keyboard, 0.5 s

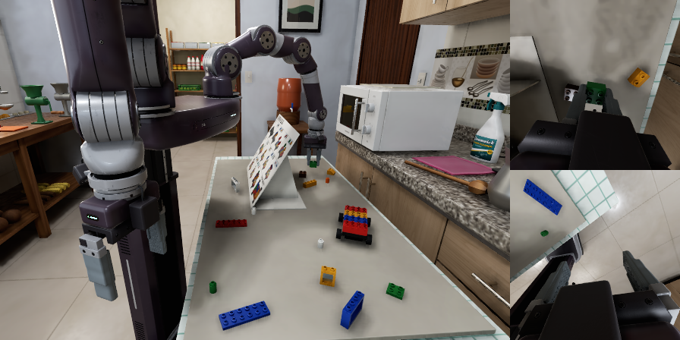R -179 276 335, 0 100 0, -35 0 -94, 94. L 268 391 1173, 0 100 1, 99 0 -15, 31. Base. Camera 1262, 0 34 94, 100 -1 0

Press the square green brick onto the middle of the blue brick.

L> d6 r15 s117 e2 x9
